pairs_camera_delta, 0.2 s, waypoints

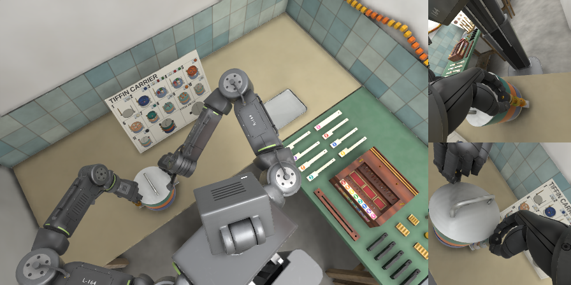R -166 109 1096, 10 43 90, -82 -47 32, 21, tips 13 22 104, 20 55 106, 5 56 105, -8 36 47, -18 35 43. L -306 202 1058, -12 35 93, -96 -29 -2, 21, tips 13 -21 104, 20 -55 105, 6 -55 105, -9 -36 47, -18 -35 43. Base. Camera 2026, 0 -37 -93

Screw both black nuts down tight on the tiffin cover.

R: position x=+0 y=+0 z=+0 grip=+2 thumb thumb_x=+0 thumb_y=-1 thumb_z=+0 index index_x=+0 index_y=+1 index_z=+0 middle middle_x=+0 middle_y=+1 middle_z=+0 ring ring_x=+0 ring_y=+0 ring_z=+0 little little_x=+0 little_y=+0 little_z=+0 | L: position x=+0 y=-1 z=+0 grip=+2 thumb thumb_x=+0 thumb_y=+1 thumb_z=+0 index index_x=+0 index_y=-1 index_z=+0 middle middle_x=+0 middle_y=-2 middle_z=+0 ring ring_x=+0 ring_y=+0 ring_z=+0 little little_x=+1 little_y=+1 little_z=+0 | base forward=+0 left=+0 turn_left=+0.0
